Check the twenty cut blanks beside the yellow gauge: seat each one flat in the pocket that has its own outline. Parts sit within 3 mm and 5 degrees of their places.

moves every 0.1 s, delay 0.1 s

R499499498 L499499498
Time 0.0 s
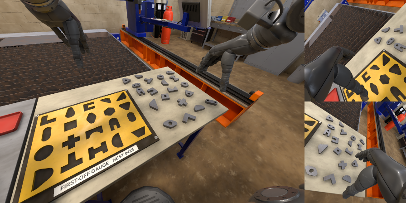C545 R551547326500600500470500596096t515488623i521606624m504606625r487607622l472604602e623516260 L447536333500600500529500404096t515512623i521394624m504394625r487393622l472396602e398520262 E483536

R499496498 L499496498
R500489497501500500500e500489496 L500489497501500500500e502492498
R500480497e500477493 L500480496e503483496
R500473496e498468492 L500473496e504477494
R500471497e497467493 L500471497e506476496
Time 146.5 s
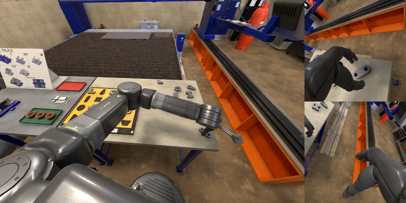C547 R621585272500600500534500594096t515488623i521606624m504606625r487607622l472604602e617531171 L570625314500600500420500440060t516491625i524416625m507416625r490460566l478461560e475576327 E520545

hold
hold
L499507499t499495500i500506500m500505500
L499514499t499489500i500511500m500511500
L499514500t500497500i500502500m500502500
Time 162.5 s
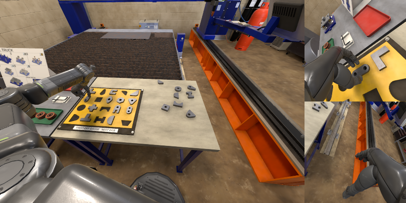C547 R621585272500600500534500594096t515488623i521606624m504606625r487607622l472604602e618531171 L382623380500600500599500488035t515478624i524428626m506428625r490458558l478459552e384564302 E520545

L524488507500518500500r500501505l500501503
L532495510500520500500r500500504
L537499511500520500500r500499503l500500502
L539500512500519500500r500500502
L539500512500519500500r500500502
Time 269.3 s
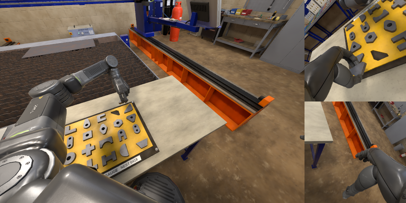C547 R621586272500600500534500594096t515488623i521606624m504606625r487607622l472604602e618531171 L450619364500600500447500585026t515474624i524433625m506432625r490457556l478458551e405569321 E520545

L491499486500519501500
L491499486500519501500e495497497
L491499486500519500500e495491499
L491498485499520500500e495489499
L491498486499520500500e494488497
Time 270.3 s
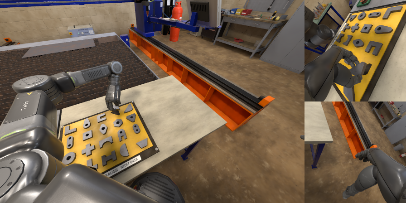C547 R621585272500600500534500594096t515488623i521606624m504606625r487607622l472604602e618531171 L441620351500600501514499599026t515474624i524433625m506432625r490457556l478458551e400561318 E520545

L498510496499512500500
L499511498500509500500
L499510499500506501500
L499506499
L500502500
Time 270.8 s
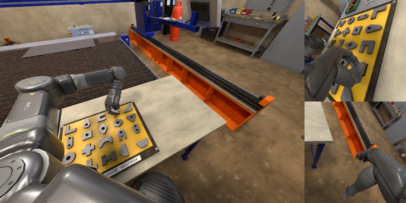C547 R621585272500600500534500594096t515488623i521606624m504606625r487607622l472604602e618531171 L440626349500600500531500595026t515474624i524433625m506432625r490457556l478458551e401563319 E520545

L500500500
hold
hold
L500500501500499500500
L500501501500498500500
hold
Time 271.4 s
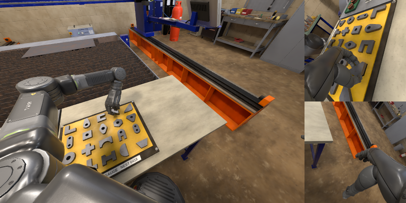C547 R621585272500600500534500594096t515488623i521606624m504606625r487607622l472604602e618531171 L440626349499600500530500595026t515474624i524433625m506432625r490457556l478458551e401563319 E520545

L500501500
L500502500
L500503500
L500502500
L500501500
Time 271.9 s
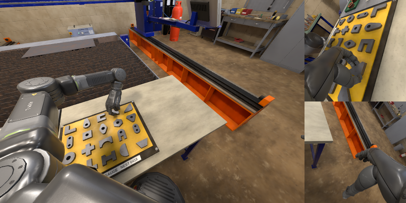C547 R621585272500600500534500594096t515488623i521606624m504606625r487607622l472604602e618531171 L440628349499600500530500596026t515474624i524433625m506432625r490457556l478458551e401564319 E520545

L500500500
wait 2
L500500500500499500500t501492499i499505499m500504499
Lt500501500i500501500m500501500
L500499500i500499500m500499500
L500498500t500501500i500498500m500498500
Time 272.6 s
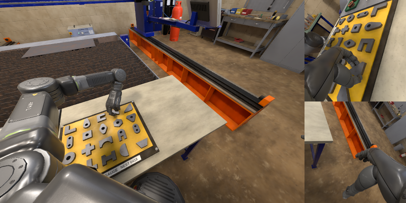C547 R621585272500600500534500594096t515488623i521606624m504606625r487607622l472604602e618531171 L440628349499600500529500596028t515474624i524432626m507432625r490457556l478458551e401564319 E520545

L500493500t500501500i500497500m500497500
L500488500t500502500i500497500m500497500
L500482500500497499500t500508500i500492500m500492500r500502504l500501503
L499477500500492499500t500513500i500487500m500487500
L498471499500488500500t500516500i500485500m500485500r500502507l501502506e493487495
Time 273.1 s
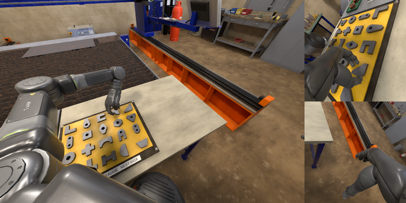C547 R621585272500600500534500594096t515488623i521606624m504606625r487607622l472604602e618531171 L440624349500600500527500596037t515478624i524427626m507427625r490457556l478459551e400563318 E520545

L498468498500485500500r500500504e493481496
L498469498500483500500r500500504l500500503e492483495
L498472497500482500500r500500502l500500502
L498473497500483500500r500500502l500500502
L498475497500483500500r500500502
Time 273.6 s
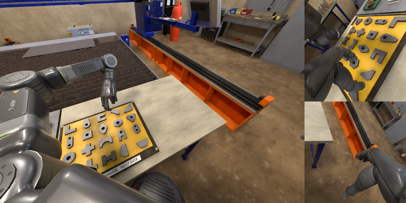C547 R621585272500600500534500594096t515488623i521606624m504606625r487607622l472604602e618531171 L439609348500600500501500600067t515494624i524413626m507412625r490459564l478460558e396556315 E520545

L497476497500483500500
L498477497499483500500r500501501
L498478497499483500500
L498481498500484500500
L498485498500485500500
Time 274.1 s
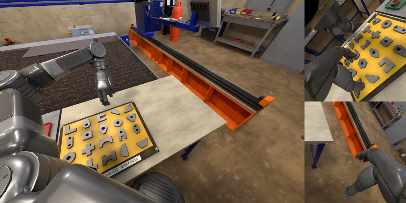C547 R621585272500600500534500594096t515488623i521606624m504606625r487607622l472604602e618531171 L438597346500600500470500595067t515495624i524413626m507412625r490460566l478460559e391553311 E520545

L499490498500487500500
L499495499500492500500
hold
hold
hold
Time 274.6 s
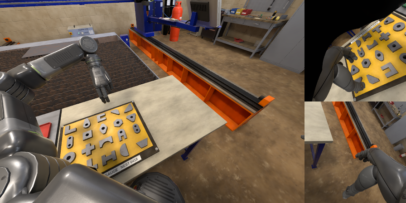C547 R621585272500600500534500594096t515488623i521606624m504606625r487607622l472604602e618531171 L437592345500600500453500589067t515495624i524413626m507412625r490460566l478460559e388553307 E520545

hold
hold
L501500501
hold
hold
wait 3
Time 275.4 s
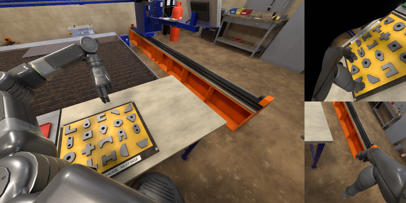C547 R621585272500600500534500594096t515488623i521606624m504606625r487607622l472604602e618531171 L438592346500600500454500589067t515495624i524413626m507412625r490460566l478460559e388553308 E520545

hold
hold
hold
hold
hold
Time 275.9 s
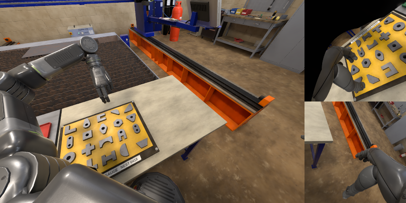C547 R621585272500600500534500594096t515488623i521606624m504606625r487607622l472604602e618531171 L438592346500600500454500589067t515495624i524413626m507412625r490460566l478460559e388553308 E520545

done
